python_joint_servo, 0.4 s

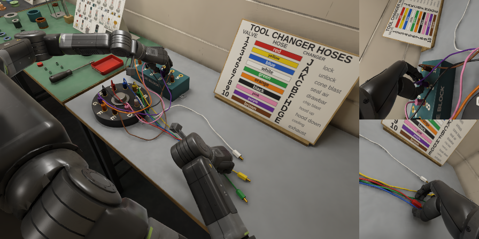R joints 28 57 -47 135 21 -93 78, 375 -252 16, 1 0 -100, 94 -33 1, 26, tips 15 26 124, 24 66 126, 6 68 125, -10 40 66, -22 39 59. L joints 70 45 -74 101 43 -50 13, 582 148 99, 41 15 -90, -67 72 -19, 6, tips 13 -35 123, 24 -57 126, 6 -55 125, -10 -43 56, -22 -42 51. Torso joints 314. Base. Camera 17 -406 645, 53 43 -73, 64 -77 0
right.servo_j([0.491, 0.993, -0.826, 2.352, 0.364, -1.619, 1.361])
right.gripper.move(0.026)
right.move_thumb(0.015, 0.026, 0.124)
right.move_index(0.024, 0.066, 0.126)
right.move_middle(0.006, 0.068, 0.125)
right.move_ring(-0.010, 0.040, 0.066)
right.move_little(-0.022, 0.039, 0.059)
left.servo_j([1.225, 0.778, -1.300, 1.771, 0.743, -0.866, 0.228])
left.gripper.move(0.006)
left.move_thumb(0.013, -0.035, 0.123)
left.move_index(0.024, -0.057, 0.126)
left.move_middle(0.006, -0.055, 0.125)
left.move_ring(-0.010, -0.043, 0.056)
left.move_little(-0.022, -0.042, 0.051)
torso.move(0.314)
base.move(0.000, 0.000, 0.000)

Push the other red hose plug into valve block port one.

right.servo_j([0.485, 0.993, -0.829, 2.347, 0.371, -1.611, 1.361])
right.gripper.move(0.017)
right.move_thumb(0.015, 0.032, 0.124)
right.move_index(0.024, 0.060, 0.125)
right.move_middle(0.006, 0.069, 0.125)
right.move_little(-0.021, 0.039, 0.059)
left.servo_j([1.230, 0.780, -1.297, 1.774, 0.748, -0.871, 0.225])
left.gripper.move(0.000)
left.move_thumb(0.017, -0.050, 0.118)
left.move_index(0.021, -0.045, 0.122)
left.move_middle(0.006, -0.049, 0.122)
left.move_little(-0.021, -0.042, 0.051)
